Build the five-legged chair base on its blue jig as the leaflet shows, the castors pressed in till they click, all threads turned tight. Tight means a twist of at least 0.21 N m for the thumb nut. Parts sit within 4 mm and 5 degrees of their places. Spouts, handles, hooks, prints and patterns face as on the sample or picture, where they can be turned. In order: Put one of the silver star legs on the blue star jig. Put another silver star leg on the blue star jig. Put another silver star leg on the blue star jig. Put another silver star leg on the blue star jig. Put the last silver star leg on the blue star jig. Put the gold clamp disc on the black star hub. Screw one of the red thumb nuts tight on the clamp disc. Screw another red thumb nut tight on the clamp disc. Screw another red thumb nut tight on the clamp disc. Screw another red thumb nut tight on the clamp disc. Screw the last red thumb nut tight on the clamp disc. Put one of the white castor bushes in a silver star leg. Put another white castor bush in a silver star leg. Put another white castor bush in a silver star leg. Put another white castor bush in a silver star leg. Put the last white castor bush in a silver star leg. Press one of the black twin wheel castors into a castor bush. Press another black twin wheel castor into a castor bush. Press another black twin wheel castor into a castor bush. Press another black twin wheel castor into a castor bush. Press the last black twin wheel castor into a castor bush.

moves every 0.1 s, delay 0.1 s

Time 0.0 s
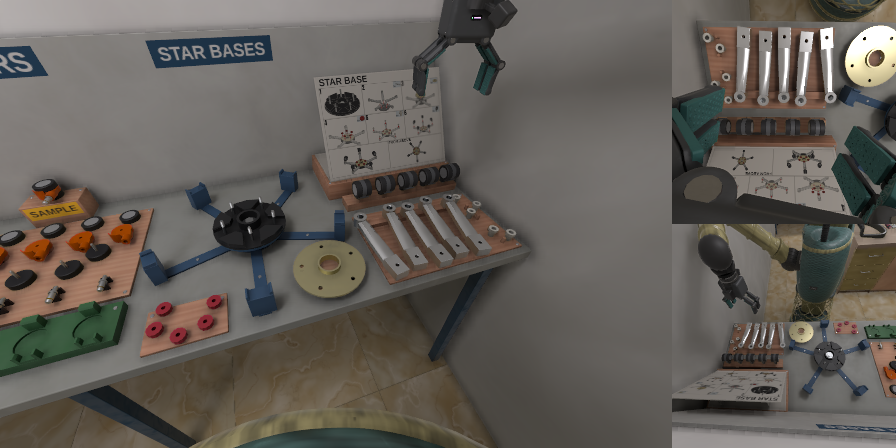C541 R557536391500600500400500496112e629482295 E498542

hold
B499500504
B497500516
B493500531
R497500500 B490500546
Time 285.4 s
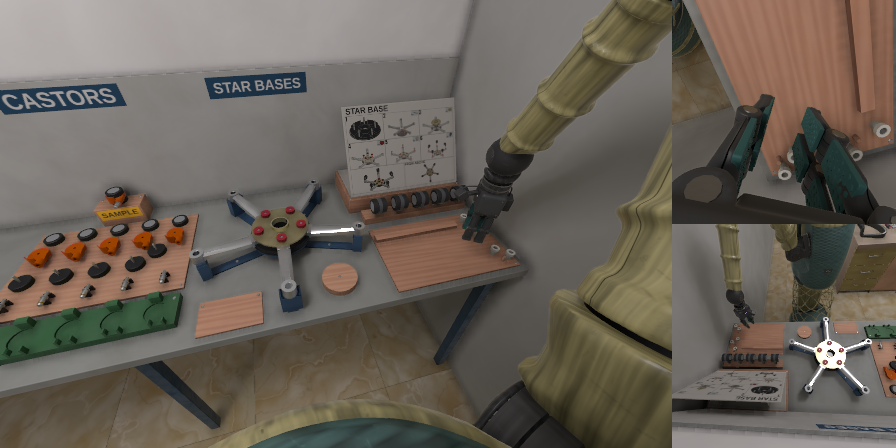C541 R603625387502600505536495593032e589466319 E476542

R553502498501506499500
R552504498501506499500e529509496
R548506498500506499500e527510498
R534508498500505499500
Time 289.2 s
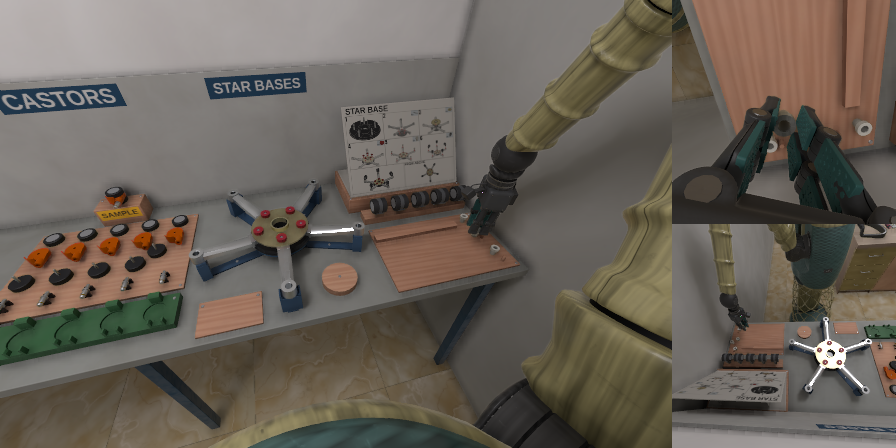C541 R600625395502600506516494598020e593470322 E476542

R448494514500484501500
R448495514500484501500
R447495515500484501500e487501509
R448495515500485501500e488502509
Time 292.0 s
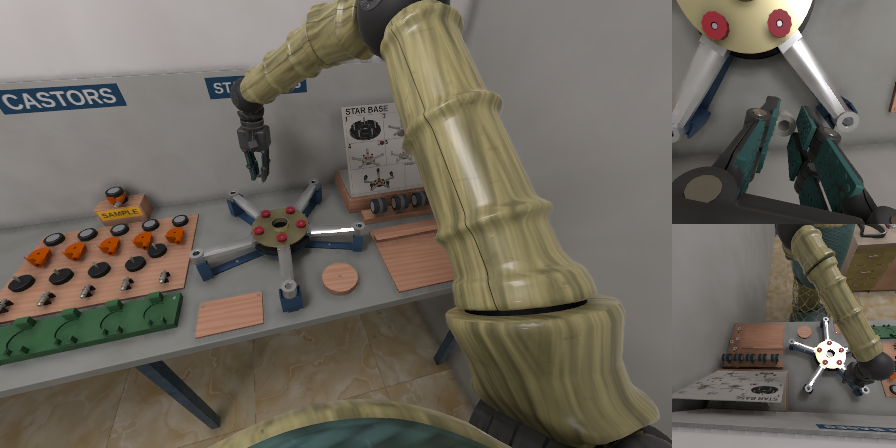C541 R439609440494600500400494506020e524504363 E476542

R450499513501485500500e462534507
R454501512501486501500
R466505509500487501500
R479507506501490500500
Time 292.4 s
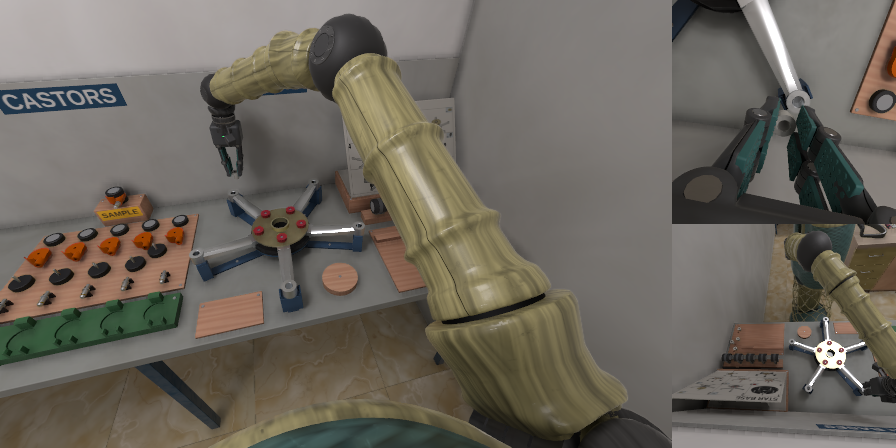C541 R418609446494600498402494483020e507519366 E476542

R491505503501495500500
hold
R500499499
hold
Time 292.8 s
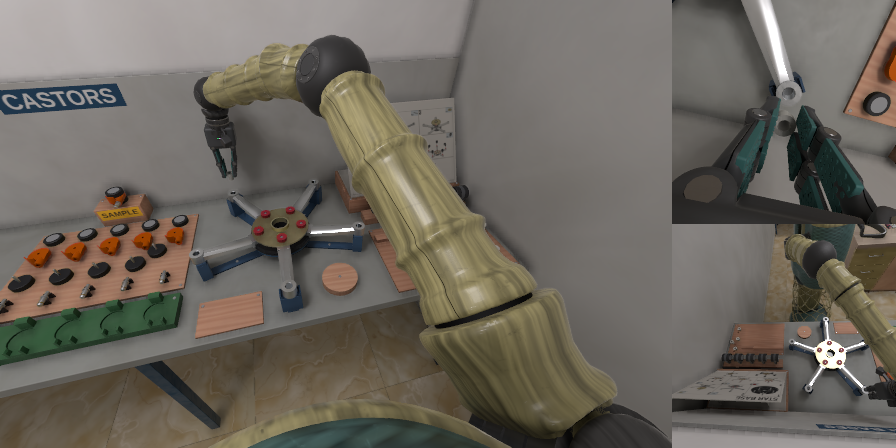C541 R414611447495600498403494476020e502525367 E476542

R500501499
R499508495
R499515490
R499520489
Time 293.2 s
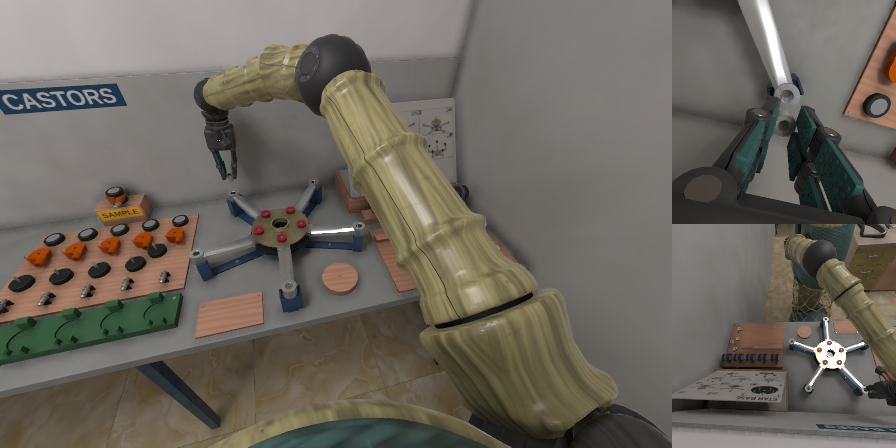C541 R414615445495600498403494476020e502524367 E476542

R499520492
R500516496
R500511498
R500509499
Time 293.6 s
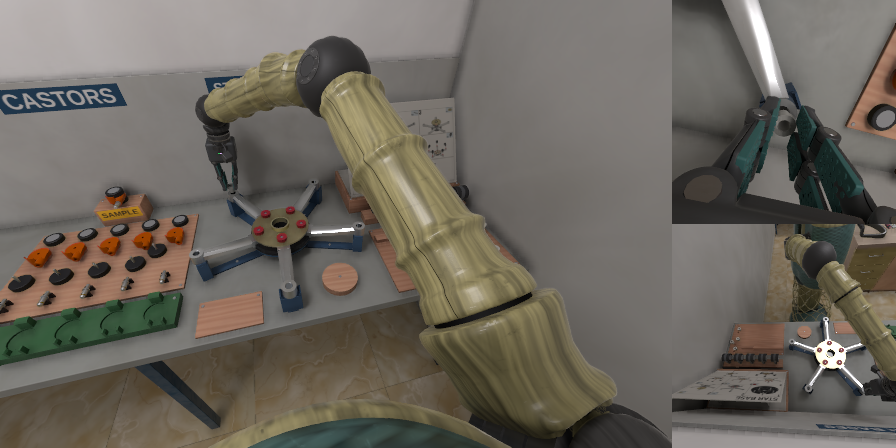C541 R414621443495600498403494476020e502525367 E476542

R500509500
R500509500
hold
hold
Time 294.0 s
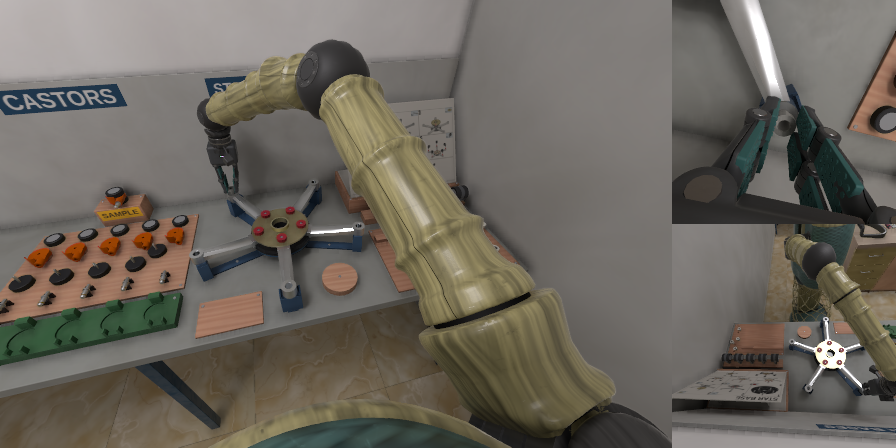C541 R414623443494600498403494476020e502526368 E476542

R499507500501499497500
R499508500501499494500
R499508500501500495500
R499508500
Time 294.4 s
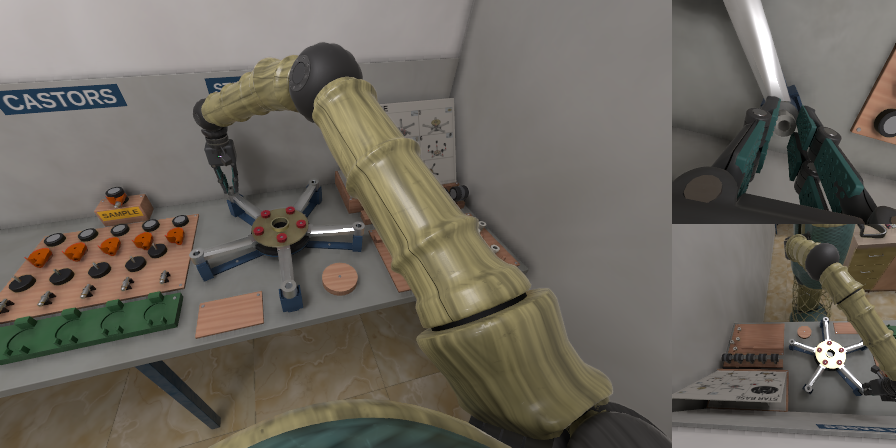C541 R414623443500600500403500476020e498527366 E476542

hold
hold
R500513500
R500519500e501510504
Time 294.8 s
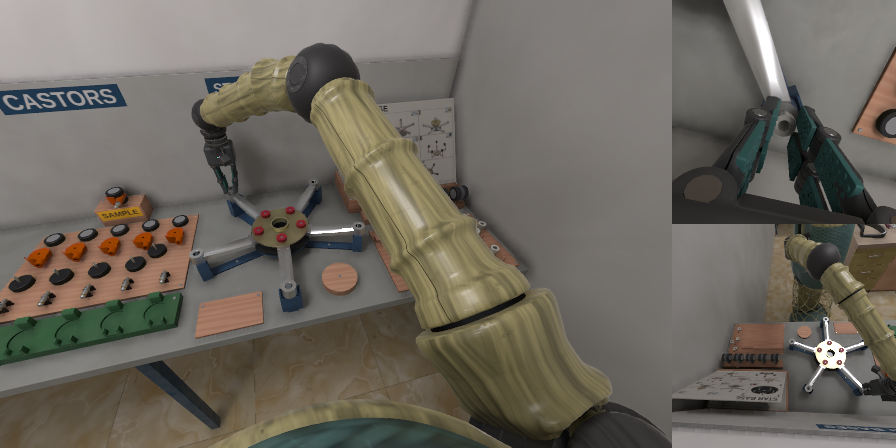C541 R414624443500600500403500476020e498528367 E476542

R500522500
R500524500
R499519500
R499515500
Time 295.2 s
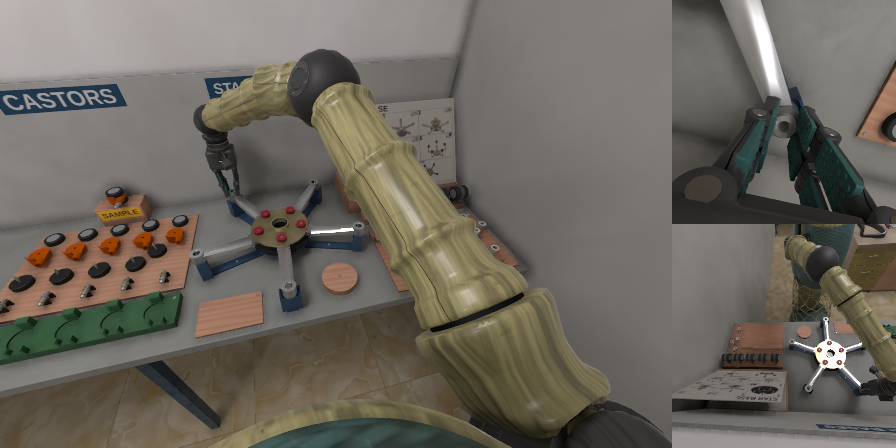C541 R414627443500600500403500476020e498529368 E476542

R499506500
R499498500
R499496500
hold
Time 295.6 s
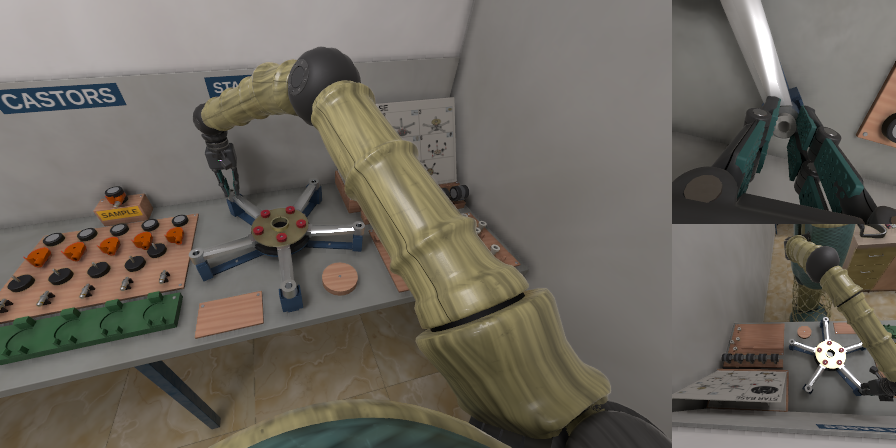C541 R414626442500600500403500476020e498528367 E476542

hold
R499496500500500500512
hold
hold
hold
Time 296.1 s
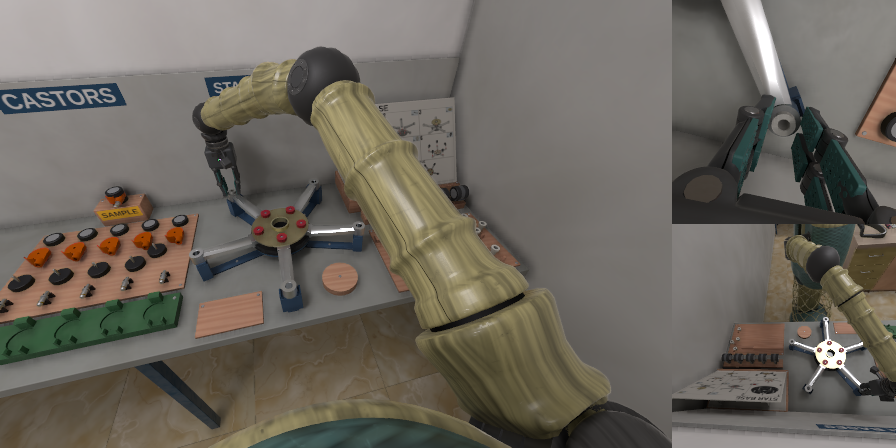C541 R414625443500600500403500476032e498528367 E476542

R501496500
R503486499500501500500
R514480498500503500500
R531480496500505500500
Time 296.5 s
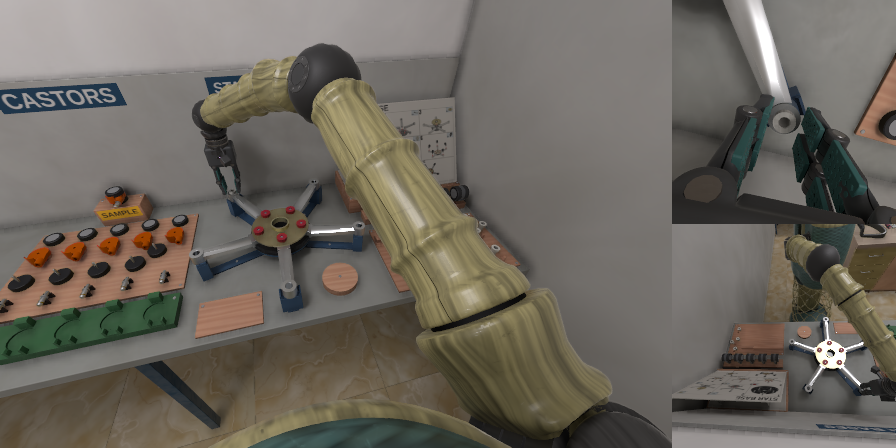C541 R414623442500600500403500476032e499527366 E476542

R544486496499506500500
R551491495499506500500e541470501
R552496494500506499500e542473500
R553499494500506499500
